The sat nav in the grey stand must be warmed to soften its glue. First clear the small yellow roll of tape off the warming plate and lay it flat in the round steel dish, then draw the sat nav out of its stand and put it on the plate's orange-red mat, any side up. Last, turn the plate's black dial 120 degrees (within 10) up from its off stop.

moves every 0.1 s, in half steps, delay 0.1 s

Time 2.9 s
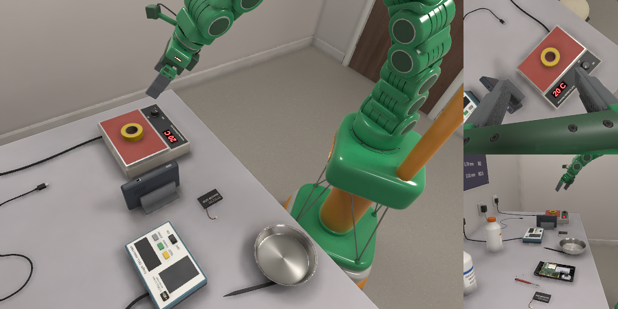C548 R460610405444583500501500600094e556531433

hold
hold
R498502500500500500496
R490520501
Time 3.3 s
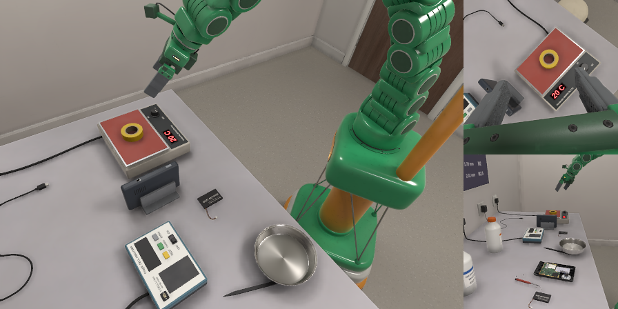C548 R460610406443582501501500600090e555531433

R479542504
R469566508
R460582511
R456592513
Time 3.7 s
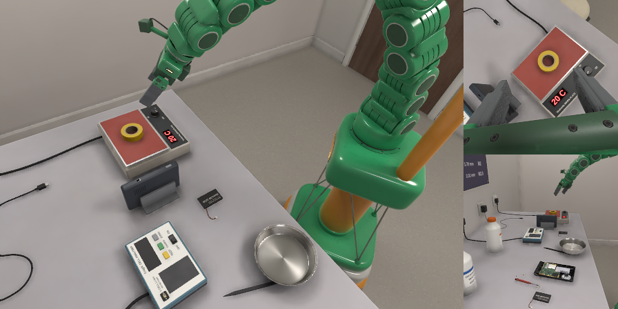C548 R453624407444583501501500600090e548539432

R454596513
R456588511
R460584511
R469562508
